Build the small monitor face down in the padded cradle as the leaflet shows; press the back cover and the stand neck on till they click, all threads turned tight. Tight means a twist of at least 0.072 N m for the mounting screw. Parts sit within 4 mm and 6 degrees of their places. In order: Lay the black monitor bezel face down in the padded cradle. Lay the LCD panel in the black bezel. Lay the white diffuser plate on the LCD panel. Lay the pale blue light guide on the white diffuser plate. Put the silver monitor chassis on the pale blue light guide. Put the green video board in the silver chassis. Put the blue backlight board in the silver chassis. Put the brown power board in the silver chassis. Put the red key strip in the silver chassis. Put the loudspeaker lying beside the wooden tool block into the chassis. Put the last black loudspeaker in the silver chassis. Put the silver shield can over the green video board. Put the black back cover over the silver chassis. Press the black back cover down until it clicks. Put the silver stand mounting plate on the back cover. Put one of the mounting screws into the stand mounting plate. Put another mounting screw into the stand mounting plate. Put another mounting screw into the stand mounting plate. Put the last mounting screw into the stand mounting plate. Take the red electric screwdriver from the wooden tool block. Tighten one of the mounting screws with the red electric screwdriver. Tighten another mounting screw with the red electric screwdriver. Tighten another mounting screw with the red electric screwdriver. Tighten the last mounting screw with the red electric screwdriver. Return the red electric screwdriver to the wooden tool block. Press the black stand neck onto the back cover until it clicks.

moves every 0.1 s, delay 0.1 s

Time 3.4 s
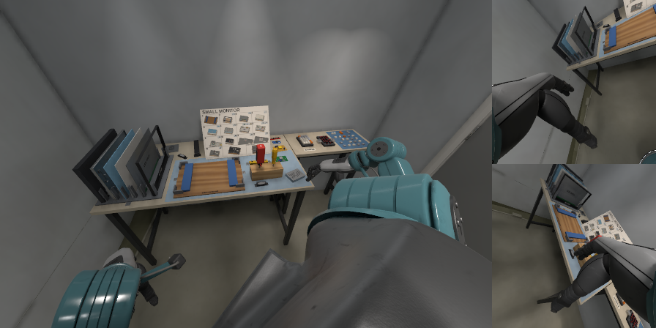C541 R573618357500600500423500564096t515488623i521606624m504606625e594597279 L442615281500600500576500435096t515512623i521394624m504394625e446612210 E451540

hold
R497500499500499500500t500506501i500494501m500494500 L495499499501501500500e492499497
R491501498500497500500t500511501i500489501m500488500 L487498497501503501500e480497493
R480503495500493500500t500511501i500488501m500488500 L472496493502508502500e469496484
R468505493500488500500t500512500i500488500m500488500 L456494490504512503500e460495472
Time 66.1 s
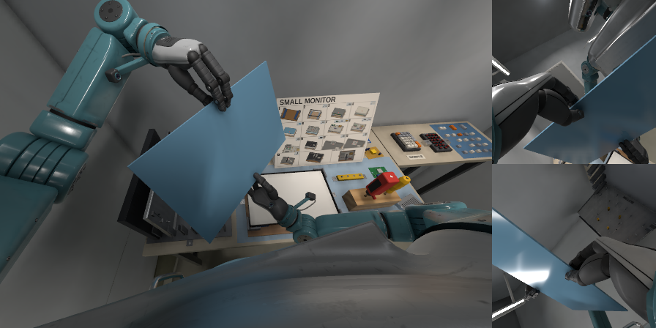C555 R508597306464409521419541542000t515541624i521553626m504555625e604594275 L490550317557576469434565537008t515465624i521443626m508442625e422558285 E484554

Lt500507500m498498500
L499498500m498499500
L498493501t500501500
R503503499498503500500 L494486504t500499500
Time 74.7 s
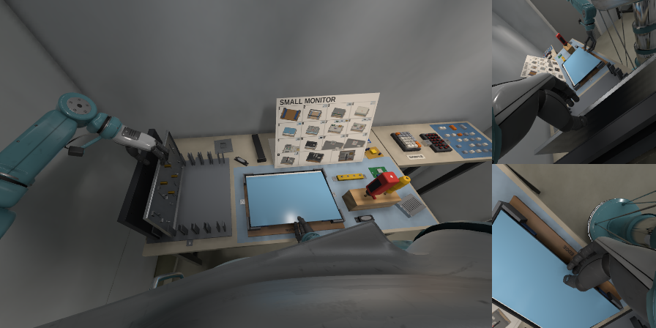C555 R553667299492543590504590457011t515533624i521560625m504560625e614591258 L426616332500600500400500491034t515478624i521429626m504429625e394568264 E484554

R500500503
hold
hold
hold
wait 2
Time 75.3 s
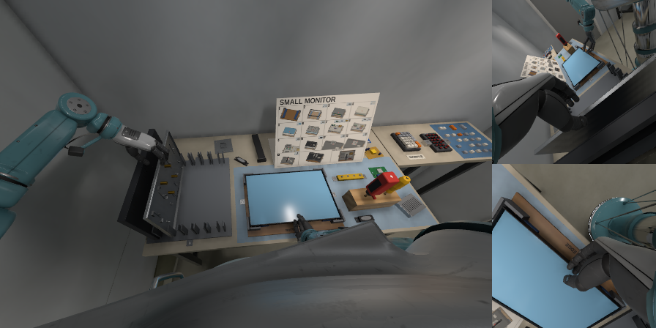C555 R553667301492543590504590457012t515533624i521561626m504560625e614591259 L426616332500600500400500491034t515478624i521429626m504429625e394568264 E484554

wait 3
L500505500
L500510500
R500501500 L499515500
L498518500
R500500500 L498519500
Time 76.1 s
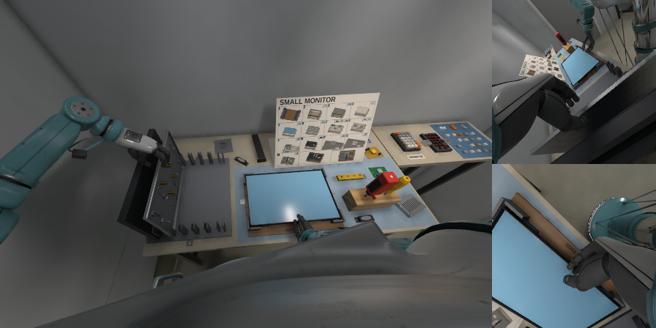C555 R553667301492543590504590457012t515533624i521561626m504560625e614591259 L426620332500600500400500491034t515478624i521429626m504429625e395569264 E484554

L498517500
L498514500
L499510500
hold
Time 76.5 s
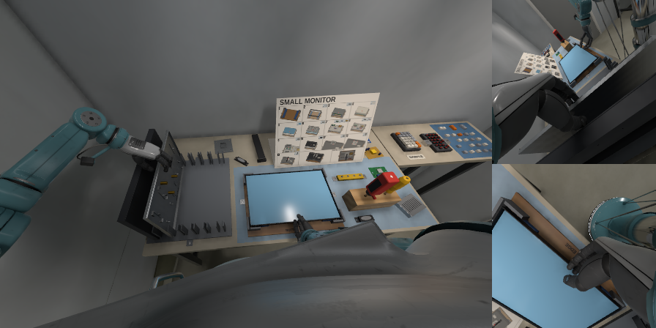C555 R553667301492543590504590457012t515533624i521561626m504560625e614591259 L425627332500600500400500491034t515478624i521429626m504429625e397572264 E484554

L500501500
Lt500498500i500504500m500503500
Lt500495500i500506500m500505500
Li500506500
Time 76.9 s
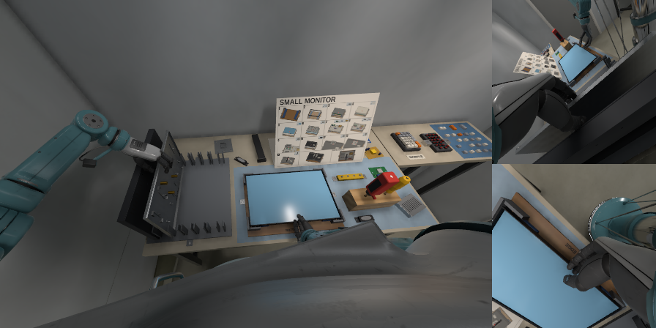C555 R553667301492543590504590457012t515533624i521561626m504560625e614591259 L425628332500600500400500491033t515478624i521429626m504429625e397572264 E484554

Lt500496500i500506500m500505500
Lt500496500i500506500m500505500
Li500506500m500505500
Lt500496500i500506500m500505500
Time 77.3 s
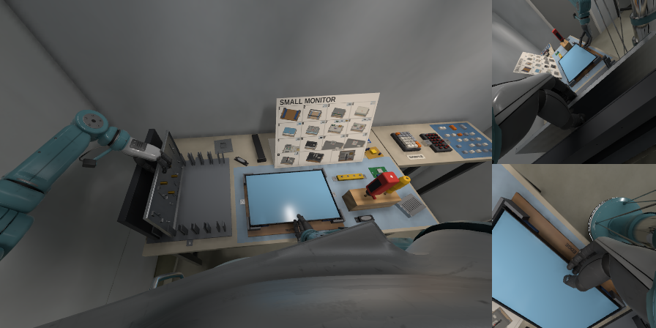C555 R553667301492543590504590457012t515533624i521561626m504560625e614591259 L425628332500600500400500491021t515472624i521437626m504436625e397572264 E484554

Lt500496500i500506500m500505500
Lt500496500i500507499m500505500
Lt500496500i500507499m500505500
Lt500496500m500505500
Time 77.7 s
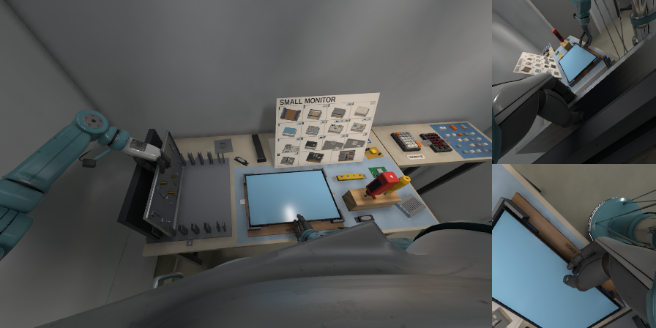C555 R553667301492543590504590457012t515533624i521561626m504560625e614591259 L425628332500600500400500491010t516468624i521445626m504442625e397572264 E484554

Lt500496500i500503500m500505500
Lt500496500i500499500m500505500
Lt499495500
Lt500499500i500501500m500501500
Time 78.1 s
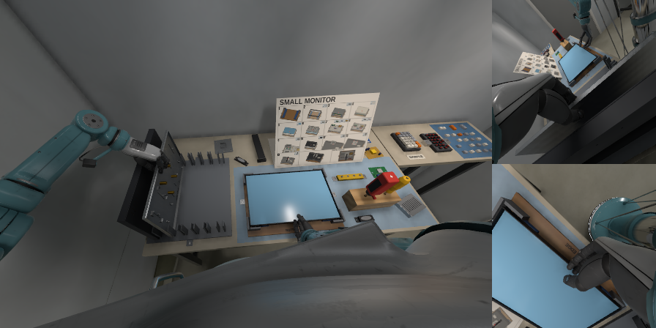C555 R553667301492543590504590457012t515533624i521561626m504560625e613591259 L425628332500600500400500491001t516464624i522448626m504448626e397572264 E484554

Lt501486495i499511496m500504497
Lt503474487i498520491m501509494
Lt505465480i497525486m501513492
Li497523487
